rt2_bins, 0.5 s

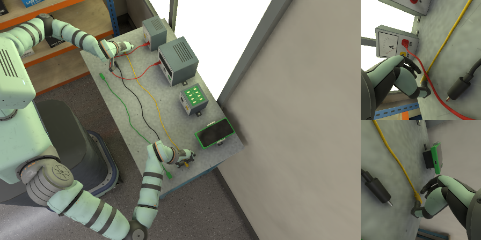R 518 -349 806, 3 -46 -89, 100 0 3, 13, tips 14 22 90, 14 57 91, 5 36 62. L 522 262 808, 3 46 -89, -100 0 -4, 13, tips 14 -21 90, 14 -58 92, 6 -37 62. Base. Camera 311 -462 1971, 23 24 -94, 87 -48 9

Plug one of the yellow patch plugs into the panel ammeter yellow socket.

0 128 128 121 128 128 126 214 128 128 129 128 128 128 128 128 128 128 128 121 128 128 128 213 128 128 128 128 128 128 128 128 128 128 128 128
